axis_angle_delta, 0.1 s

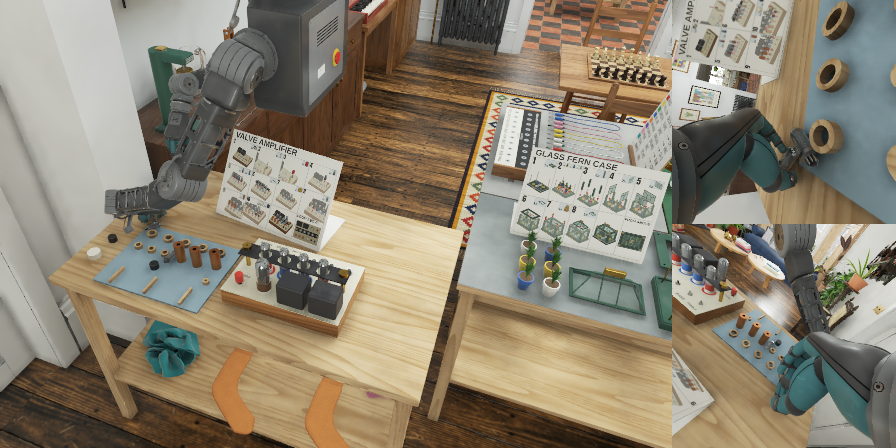R 378 76 1054, 0 -1 -100, -17 99 -1, 34, tips 15 22 125, 24 72 126, 7 71 126, -10 40 66. L 475 183 836, 46 -32 -83, 58 82 0, 19, tips 15 -23 124, 15 -71 125, 7 -43 74, -10 -40 66. Base. Camera -567 1231 1936, 26 -73 -63, -93 -36 3

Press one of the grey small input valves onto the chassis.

right thumb: 0.0 -0.1 0.0; index: 0.0 0.0 0.0; middle: 0.0 0.0 0.0; ring: 0.0 0.0 0.0
left position: 0.0 0.0 0.0; gripper: 1.2; thumb: 0.0 -0.5 0.0; index: 0.0 0.5 0.0; middle: 0.0 0.0 0.0; ring: 0.0 0.0 0.0
base: 0.0 0.0 0.0
